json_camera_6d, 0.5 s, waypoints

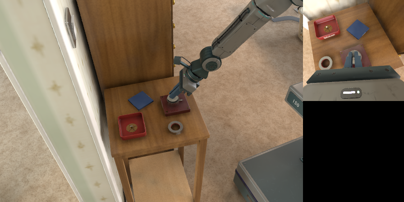R 85 -27 1152, -55 54 64, 8 -73 68, 6. Camera 889, -7 -69 -72
{"arm": {"position": [0.085, -0.027, 1.152], "rotation": [-0.833, -0.425, -0.354, 0.081, -0.726, 0.683], "gripper": 0.006}}

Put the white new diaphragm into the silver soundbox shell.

{"arm": {"position": [0.086, -0.021, 1.160], "rotation": [-0.833, -0.425, -0.354, 0.080, -0.726, 0.683], "gripper": 0.000}}
